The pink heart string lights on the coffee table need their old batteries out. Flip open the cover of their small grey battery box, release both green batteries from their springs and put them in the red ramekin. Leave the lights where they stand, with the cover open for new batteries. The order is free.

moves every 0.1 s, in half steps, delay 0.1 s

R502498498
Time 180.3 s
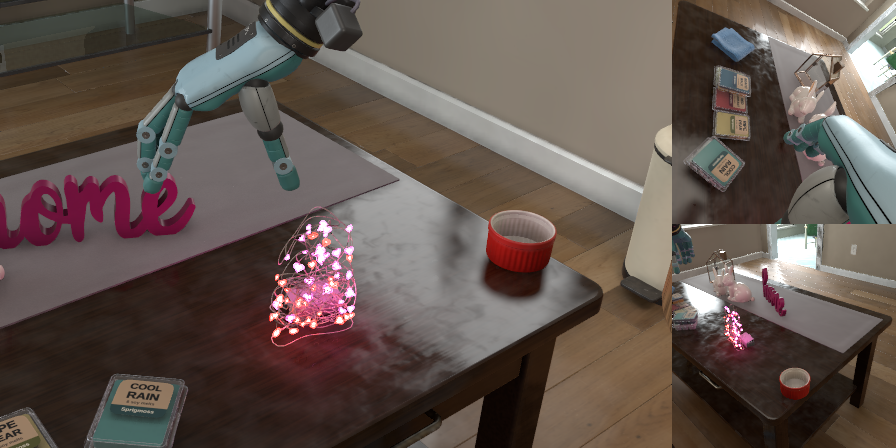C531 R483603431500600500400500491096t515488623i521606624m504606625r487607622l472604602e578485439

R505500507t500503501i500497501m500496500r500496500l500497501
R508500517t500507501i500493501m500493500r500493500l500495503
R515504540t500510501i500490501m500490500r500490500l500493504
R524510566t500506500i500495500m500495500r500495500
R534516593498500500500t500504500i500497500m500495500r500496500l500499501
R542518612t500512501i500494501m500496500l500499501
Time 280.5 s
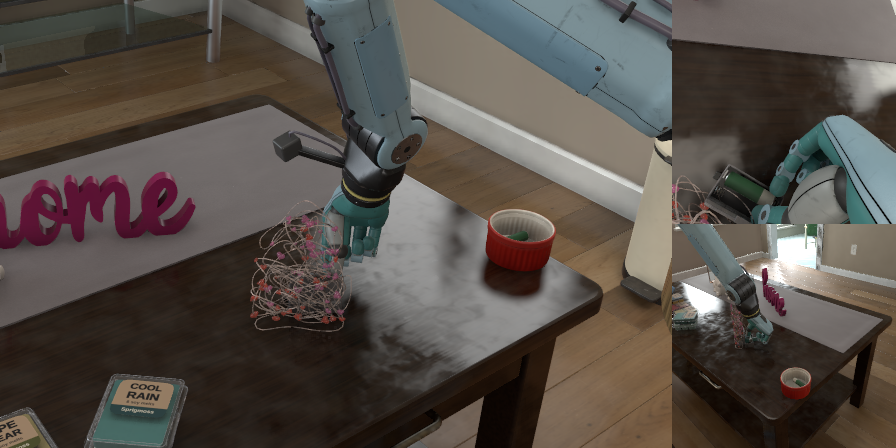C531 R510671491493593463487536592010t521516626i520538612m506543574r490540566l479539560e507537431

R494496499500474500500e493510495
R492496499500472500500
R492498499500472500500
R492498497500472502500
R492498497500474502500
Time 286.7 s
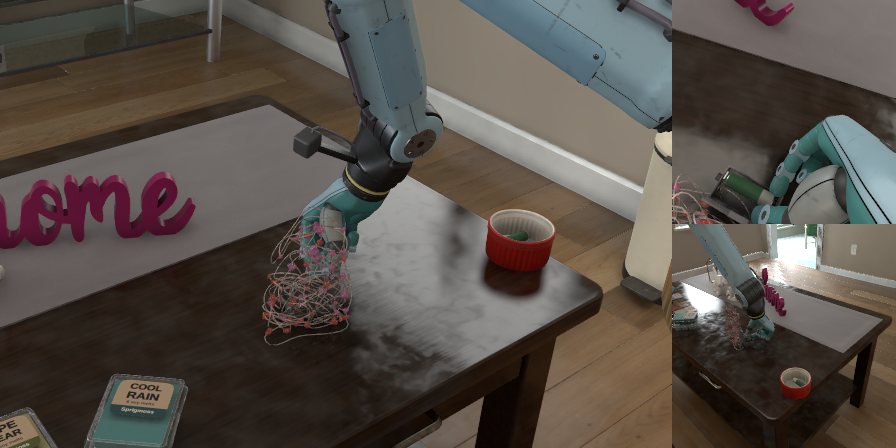C531 R506670491491590457453535581010t521516626i520538612m506543574r490540566l479539560e511537440

hold
R502498498
hold
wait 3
R502498500496502499500
R502498500492504497500
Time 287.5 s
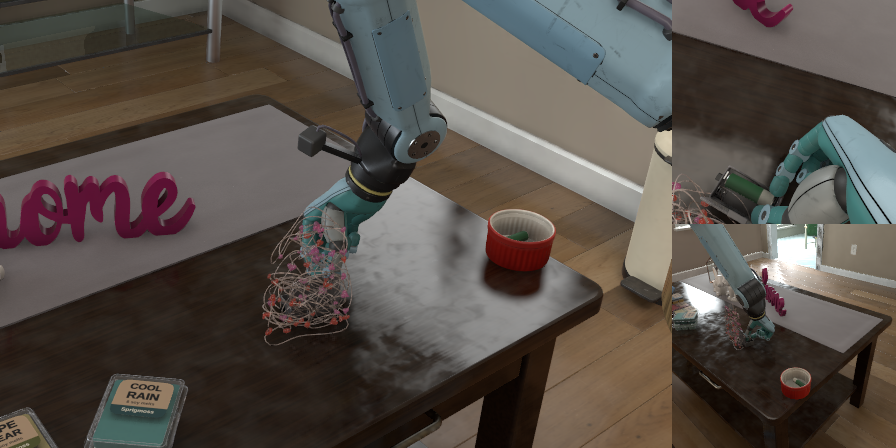C531 R506670490490589456453535581010t521516626i520538612m506543574r490540566l479539560e511537441

R502500500487506492500
R502502500481508489500
R502502500478510487500
R504502503476510487500
R504502503478510487500
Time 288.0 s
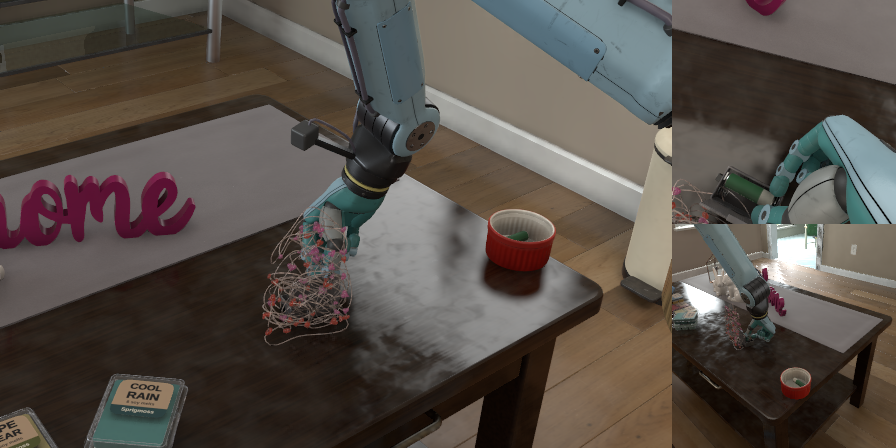C531 R507670490493584447459546579010t521516626i520538612m506543574r490540566l479539560e513537444

R504500503479510489500
R502494500483508492500
R502490502
R502484502495502495500
R504482503
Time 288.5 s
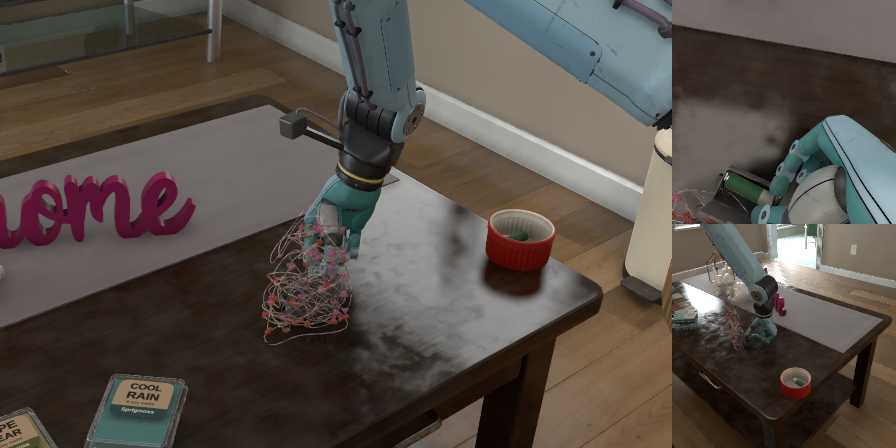C531 R507670490495578437467558574010t521516626i520538612m506543574r490540566l479539560e513539446

R502480502498500500500
R502482502
hold
R502492500500500500500
hold
